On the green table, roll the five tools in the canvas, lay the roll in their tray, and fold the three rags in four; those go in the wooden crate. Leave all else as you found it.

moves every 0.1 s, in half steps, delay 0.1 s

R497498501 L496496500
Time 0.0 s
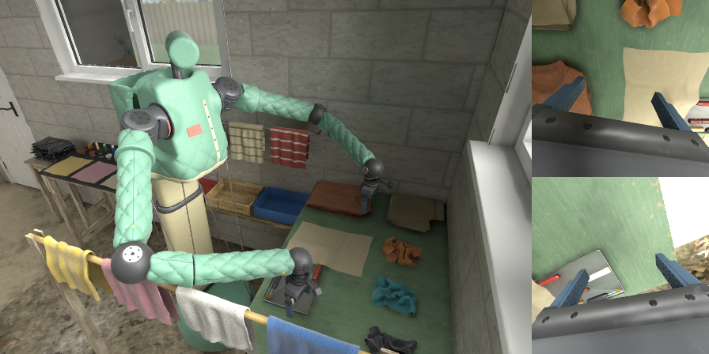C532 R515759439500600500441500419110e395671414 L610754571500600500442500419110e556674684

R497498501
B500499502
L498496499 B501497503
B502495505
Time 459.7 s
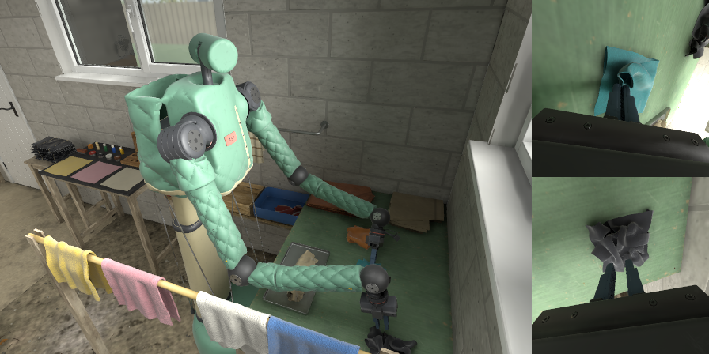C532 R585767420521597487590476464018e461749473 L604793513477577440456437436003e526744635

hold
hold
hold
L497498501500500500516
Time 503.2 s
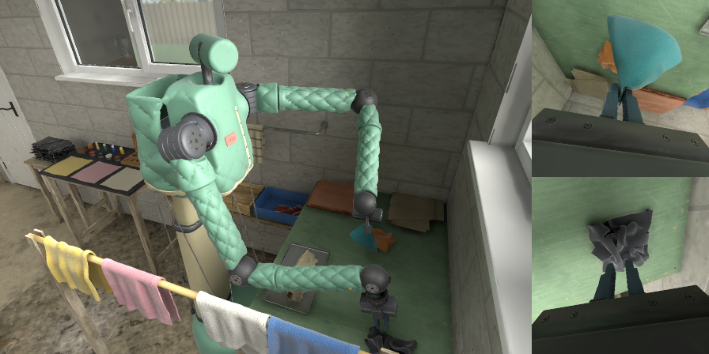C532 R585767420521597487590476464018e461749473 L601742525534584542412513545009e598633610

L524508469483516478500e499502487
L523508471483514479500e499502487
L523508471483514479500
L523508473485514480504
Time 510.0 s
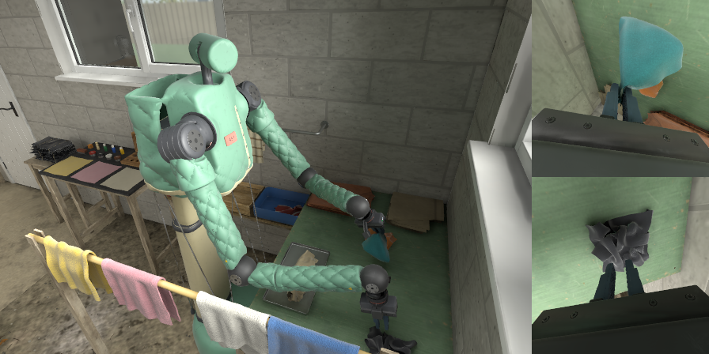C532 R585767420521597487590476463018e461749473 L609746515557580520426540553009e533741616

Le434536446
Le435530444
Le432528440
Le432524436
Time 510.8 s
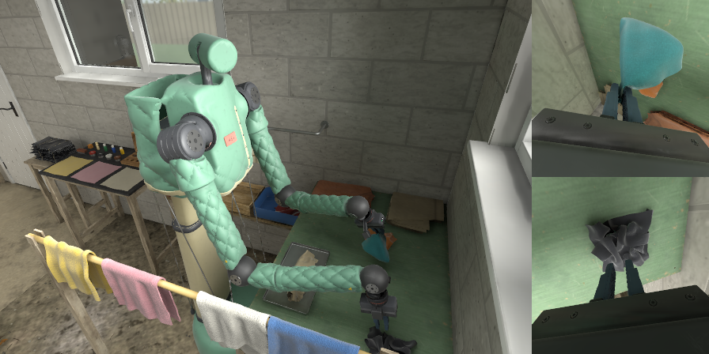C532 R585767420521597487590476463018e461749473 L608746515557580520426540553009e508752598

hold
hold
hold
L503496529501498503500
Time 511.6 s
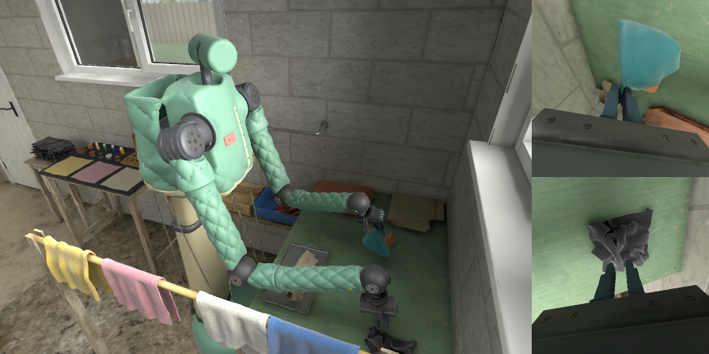C532 R585767420521597487590476463018e461749473 L611746526555581522424538553009e508752605

L513498566505496504500
L511498566505496504500e506498527
L512496564503496503500e505498524
L506496542501498503500
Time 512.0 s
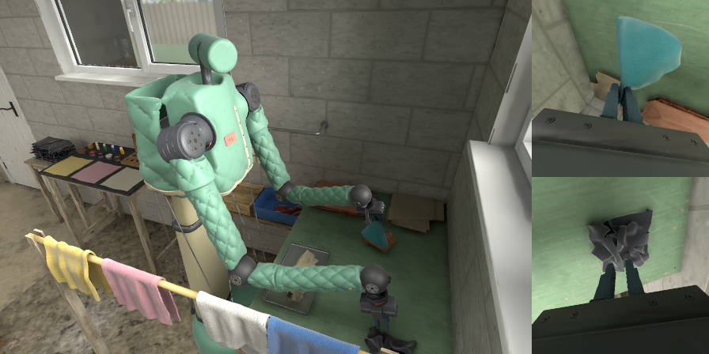C532 R585767420521597487590476463018e461749473 L614746539552582525422534552009e508753612

L501496518
hold
hold
hold
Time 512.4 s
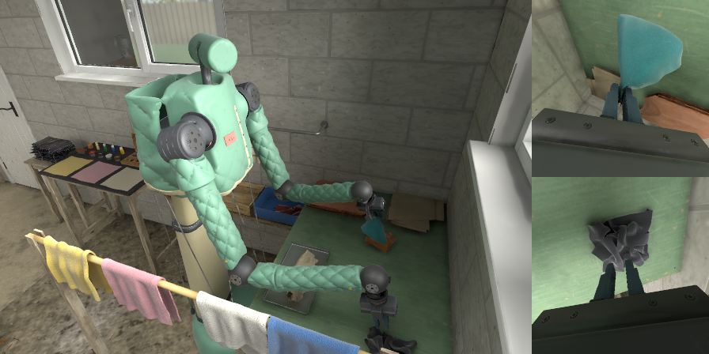C532 R585767420521597487590476463018e461749473 L615746543551582526421533552009e508753613

B496500500
B489500500
L497496503 B481500500
B472500500
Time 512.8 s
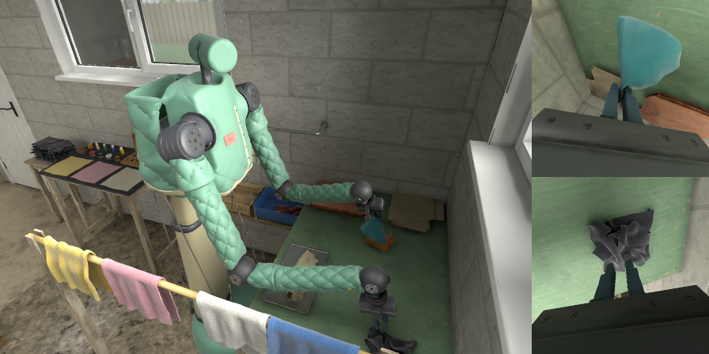C532 R584768420521597488590476463018e459749474 L613746543551582526421533552009e506753614

B463501500
B456501500
B448501500
B442500500
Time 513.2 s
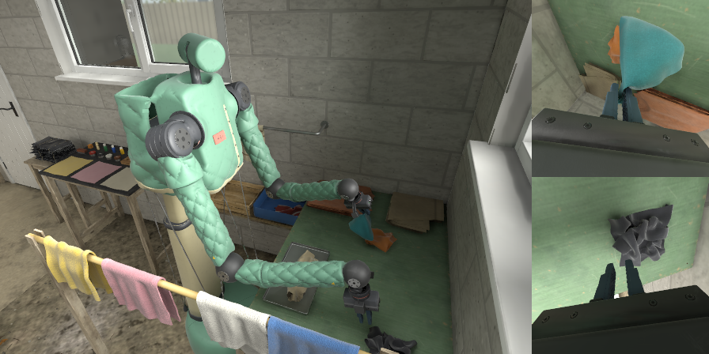C532 R568767427521597487590476463018e440749482 L597746550551582526421533552009e488753622

B437500500
B432501500
B428501500
B426501500
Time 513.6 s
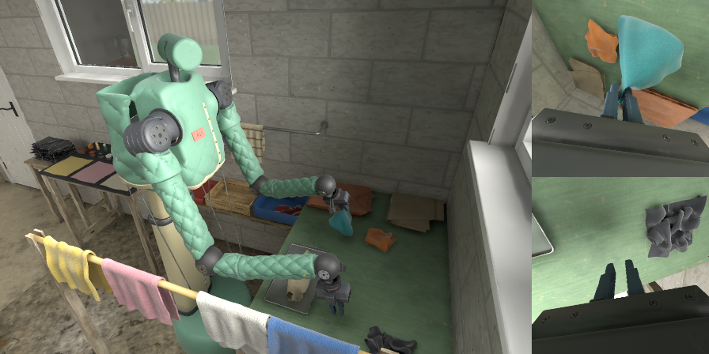C532 R547767436521597487590476464018e423749489 L577746559551582526421533552009e470753630

B426501500
B426501500
B426500500
B428500500
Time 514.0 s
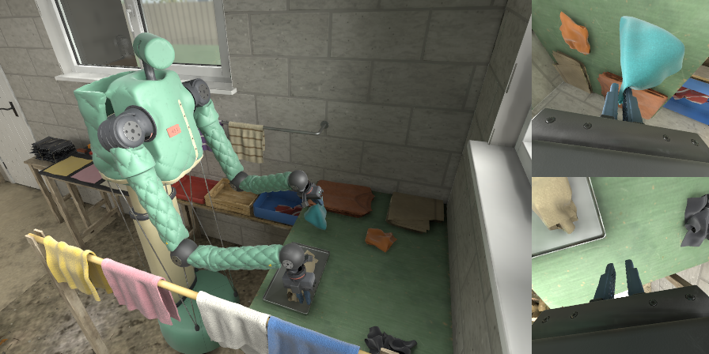C532 R519767448521597487590476464018e395749501 L548746571551582526421533552009e442753641

B433501500
B437501500
B442501500
B447501500
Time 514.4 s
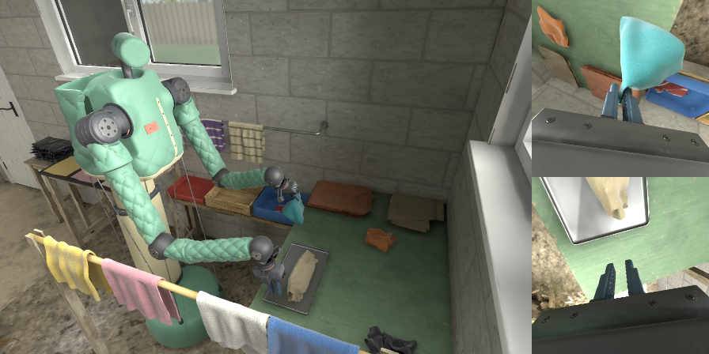C532 R492767459521597487590476464018e369749512 L522746582551582526421533552009e416753652

B455500500
B463500500
B471500500
B480500500
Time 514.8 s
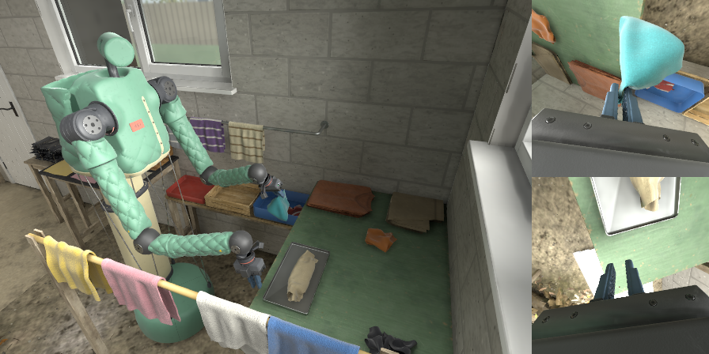C532 R473767467521597487590476464018e349749520 L503746590551582526421533552009e396753661

B488500500
hold
hold
B499500500
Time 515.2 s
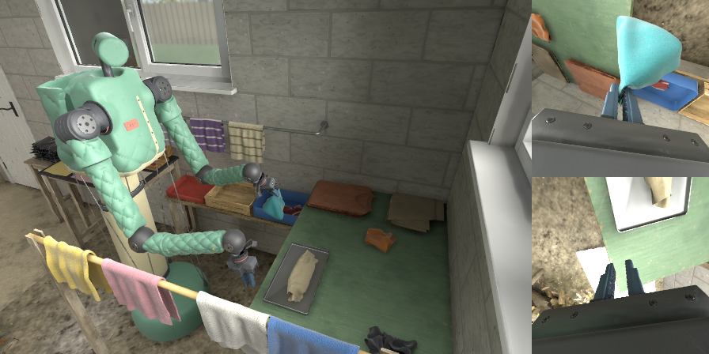C532 R470767469521597487590476464018e346749522 L499746591551582526421533552009e393753662

B498500500
B497500500
B496500500
B494500500
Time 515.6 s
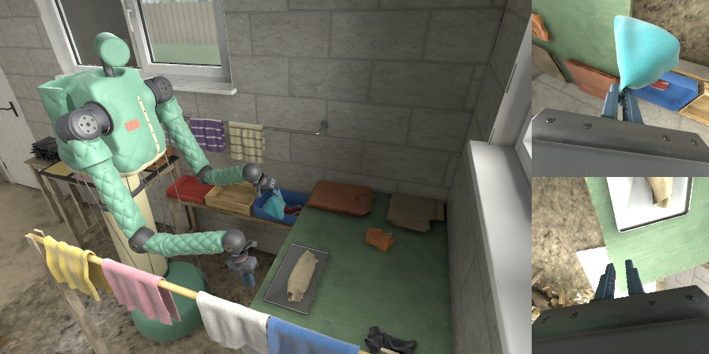C532 R469767469521597487590476464018e344749522 L498746592551582526421533552009e391753663

B493500500
B493500500
B493500500
B492500500
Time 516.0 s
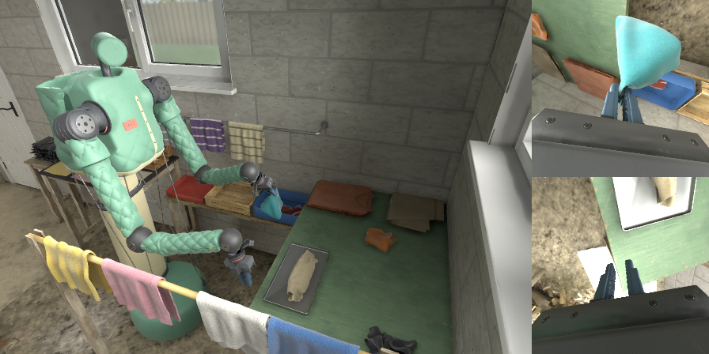C532 R466767470521597487590476464018e341749523 L495746593551582526421533552009e389753664

B491500500
B490500500
B489501500
B489501500
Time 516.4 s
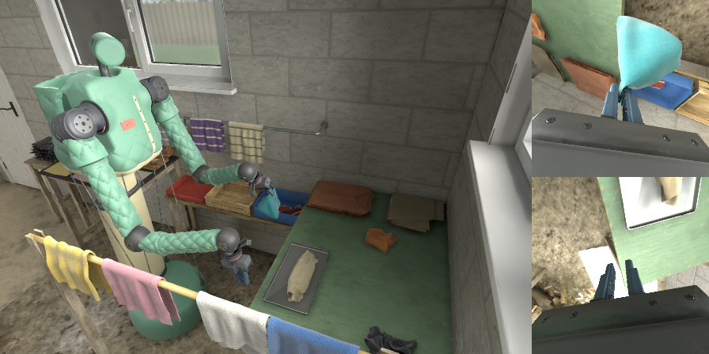C532 R462767471521597487590476464018e338749525 L492746594551582526421533552009e385753665

B489500500
B489500500
B489500500
B489500500
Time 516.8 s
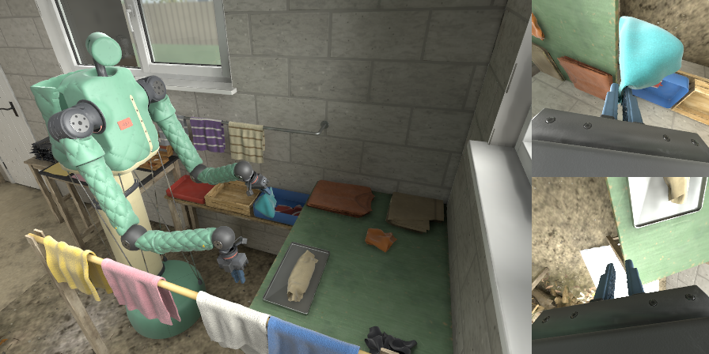C532 R459767473521597487590476464018e335749526 L488746596551582526421533552009e382753667

B489500500
B489500500
B489500500
B489500500
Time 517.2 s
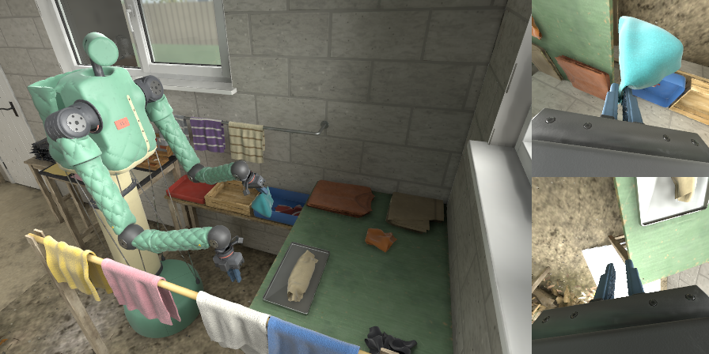C532 R455767475521597487590476463018e330749528 L484746598551582526421533552009e378753668

B489500500
B490500500
B491500500
B492500500
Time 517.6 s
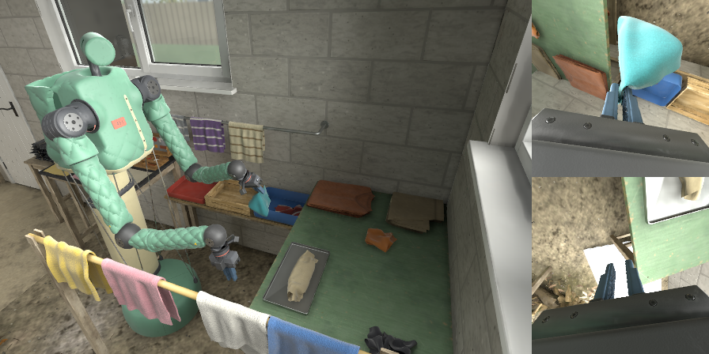C532 R450767477521597487590476464018e326749530 L480746599551582526421533552009e373753670

B492500500
B492500500
B493500500
B495500500
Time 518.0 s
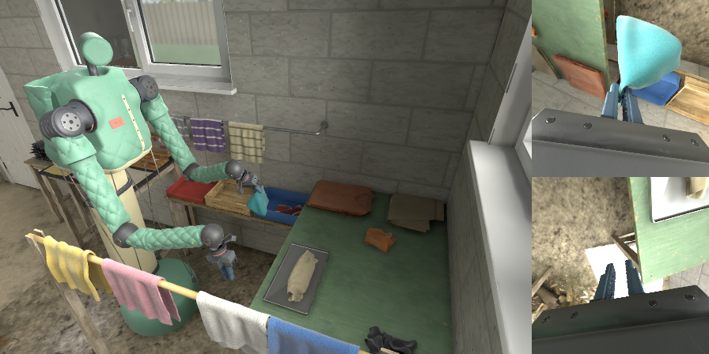C532 R447767478521597487590476464018e322749531 L476746601551582526421533552009e370753672

B496500500
B496500500
B497500500
hold
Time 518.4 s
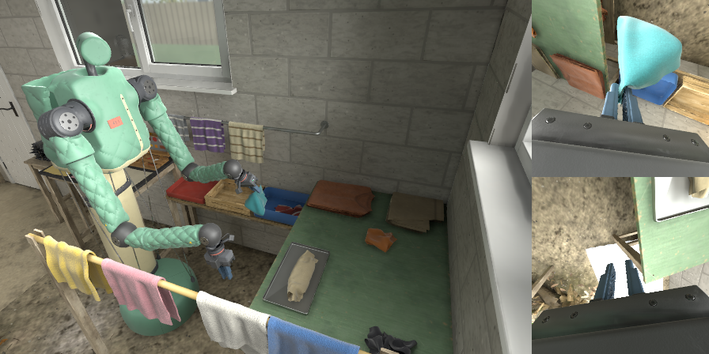C532 R445767479521597487590476464018e321749532 L475746601551582526421533552009e369753672

B499500500
hold
hold
hold
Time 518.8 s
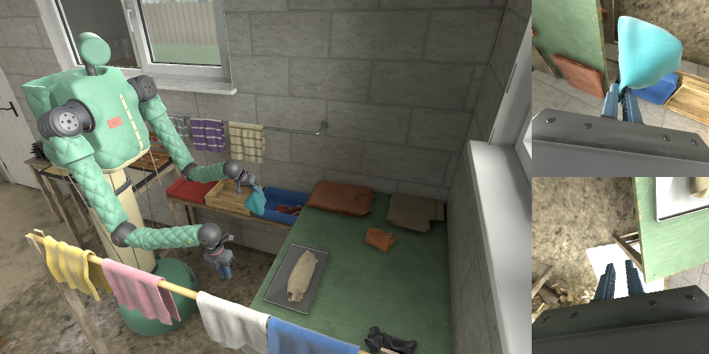C532 R445767479521597487590476464018e321749532 L474746602551582526421533552009e368753672

hold
hold
hold
hold
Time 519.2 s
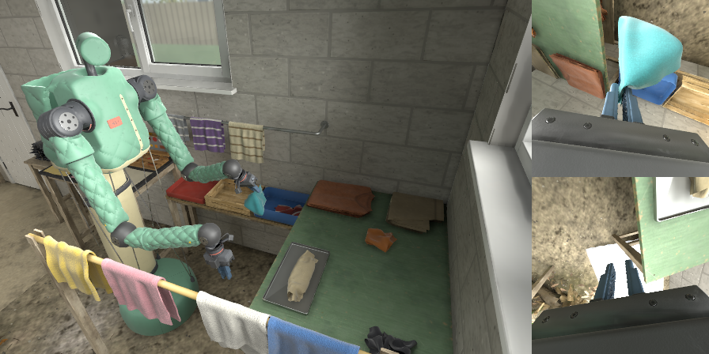C532 R445767479521597487590476464018e321749532 L474746602551582526421533552009e368753672

hold
hold
hold
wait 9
Le501500487
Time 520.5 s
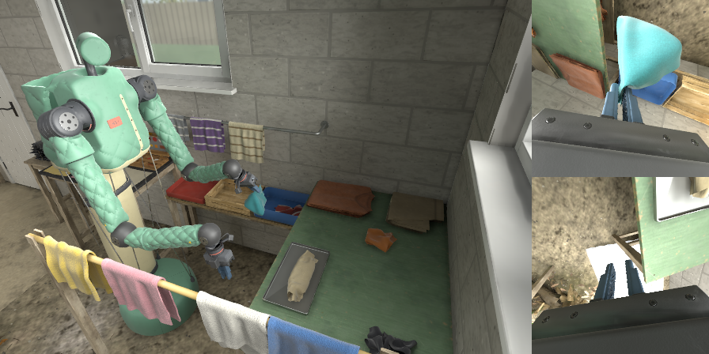C532 R445767479521597487590476464018e321749532 L474746602551582526421533552009e368753672

Le485504470
Le472506453
Le468506447
hold
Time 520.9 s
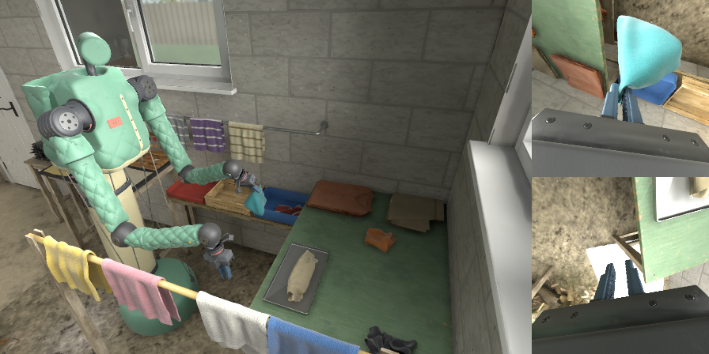C532 R445767479521597487590476464018e321749532 L474746602551582525421533552009e364754668

Le496500479
hold
hold
hold
